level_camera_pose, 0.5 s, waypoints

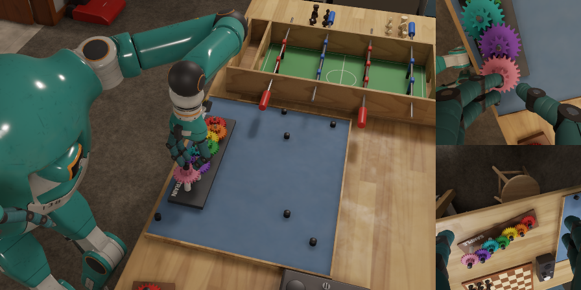R -331 701 455, 26 96 11, 36 -20 91, 126, tips 0 -75 146, 12 74 147, -12 74 147. L -62 815 789, 0 100 0, 82 0 -58, 17, tips 0 18 145, 12 -16 147, -12 -16 147. Base. Camera 952, 0 70 72, 100 0 0
R417675364526596511536480591126t500500500i500500500m500500500 L484704447500600500582500442017t500500500i500500500m500500500 B500500500

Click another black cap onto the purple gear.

L472712436498600501585502448019t500501500i500498500m500499499
